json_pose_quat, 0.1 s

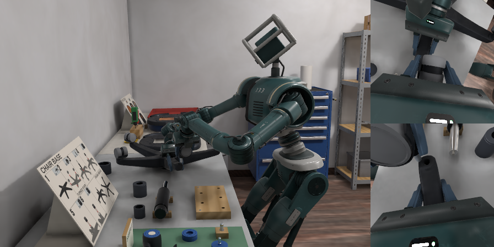R 486 -40 807, -9 68 -73, 99 14 1, 42. L 453 -9 892, 5 -57 -82, -98 -17 6, 55. Base. Camera 647 1492 1326, -13 -97 -20, -99 14 -3
{"right": {"position": [0.486, -0.040, 0.807], "rotation": [0.274, -0.608, -0.703, -0.246], "gripper": 0.042}, "left": {"position": [0.453, -0.009, 0.892], "rotation": [0.214, 0.735, -0.607, 0.212], "gripper": 0.055}, "base": [0.000, 0.000, 0.000]}

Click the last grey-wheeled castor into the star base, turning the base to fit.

{"right": {"position": [0.478, -0.043, 0.805], "rotation": [0.277, -0.598, -0.712, -0.242], "gripper": 0.032}, "left": {"gripper": 0.046}}
